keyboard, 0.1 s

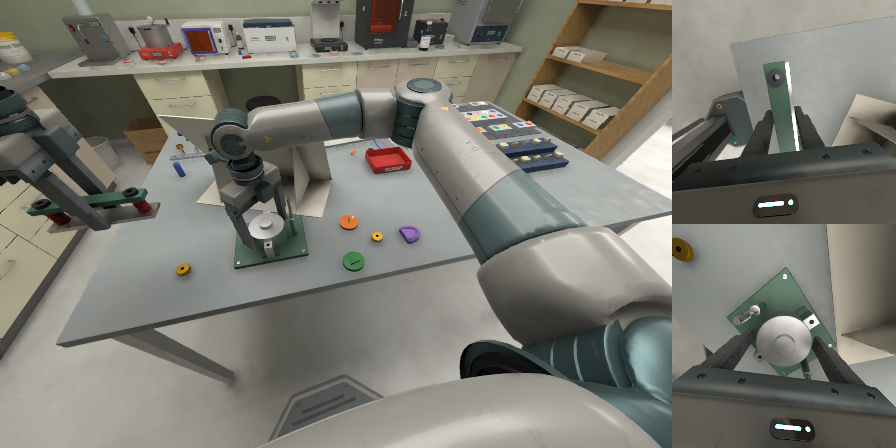R -180 450 389, 0 100 0, 52 0 85, 110. L -435 302 297, 0 100 0, -23 0 97, 40. Camera 502, 0 74 67, 100 0 0

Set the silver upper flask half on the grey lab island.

L> x10
